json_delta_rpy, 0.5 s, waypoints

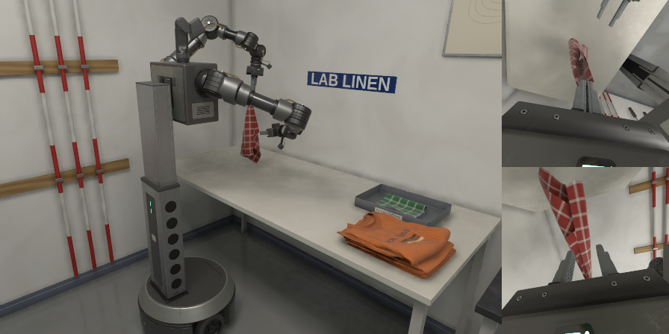R 494 -106 287, -3 98 -22, -100 -3 0, 40. L 521 37 522, -12 4 -99, -96 -26 10, 1. Base. Camera -796 -1552 736, 60 73 -32, 77 -63 1

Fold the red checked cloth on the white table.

{"right": {"position": {"x": 5.0, "y": 13.1, "z": 12.0}, "rotation": {"roll": 0.5, "pitch": -0.2, "yaw": 2.1}}, "left": {"position": {"x": 0.0, "y": -0.7, "z": 0.3}, "rotation": {"roll": 0.2, "pitch": 0.0, "yaw": -19.5}, "grip": 0.00}}
